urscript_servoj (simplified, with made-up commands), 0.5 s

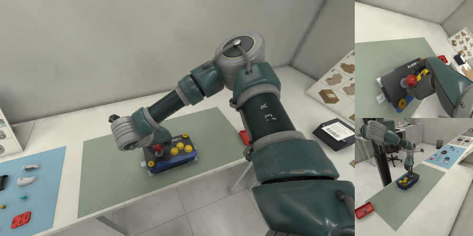R joints 104 21 -122 113 -107 93 -28, 472 -75 100, -1 0 -100, 51 -86 0, 38, tips 15 20 124, 24 73 126, 6 74 126, -10 40 66, -21 39 59. Torso joints 690. Base. Head -20 46. Camera 130 -29 610, 65 -24 -72, -34 -94 0
servoj([1.8096, 0.3582, -2.1291, 1.9759, -1.8595, 1.6229, -0.4816])
rq_move(153)
set_thumb([0.015, 0.020, 0.124])
set_index([0.024, 0.073, 0.126])
set_middle([0.006, 0.074, 0.126])
set_ring([-0.010, 0.040, 0.066])
set_little([-0.021, 0.039, 0.059])
set_torso([0.690])
set_base([0.000, 0.000, 0.0000])
set_head([-0.3514, 0.7990])

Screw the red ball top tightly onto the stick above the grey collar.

servoj([1.8897, 0.7047, -2.2681, 2.2248, -2.4279, 1.0104, -1.4338])
set_index([0.023, 0.073, 0.126])
set_ring([-0.010, 0.040, 0.065])
set_base([0.000, 0.000, -0.0003])
